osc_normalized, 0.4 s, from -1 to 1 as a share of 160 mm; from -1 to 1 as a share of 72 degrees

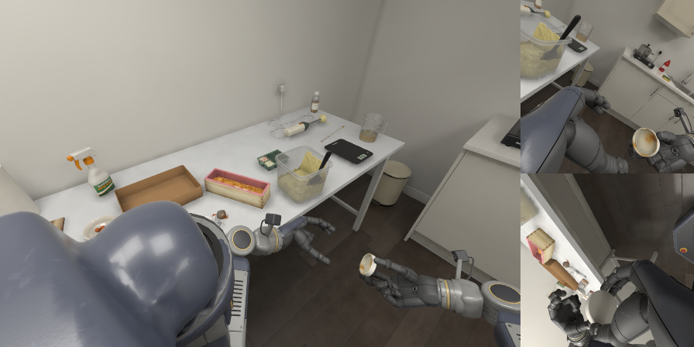R 483 131 156, -50 82 29, -6 31 -95, 47, tips 15 12 124, 24 74 125, 7 74 126, -10 42 57, -22 41 51. L 431 231 184, 50 -78 -37, -84 -54 0, 80, tips 14 1 124, 24 -94 126, 6 -94 126, -10 -41 61, -22 -39 55. Camera 87 69 677, 49 62 -61, 79 -62 0

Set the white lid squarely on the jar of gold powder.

[-0.050, -0.100, 0.050, 0.019, -0.276, 0.179, 0.33, 0.000, 0.000, 0.000, 0.000, 0.000, 0.000, 0.000, 0.000, 0.000, -0.005, 0.010, -0.008, 0.000, 0.000, 0.000, -0.386, 0.404, -0.117, 0.007, 0.048, 0.302, -0.68, 0.006, 0.003, 0.001, 0.000, 0.000, 0.000, 0.000, 0.000, 0.000, 0.000, -0.002, 0.023, 0.001, 0.000, 0.022]
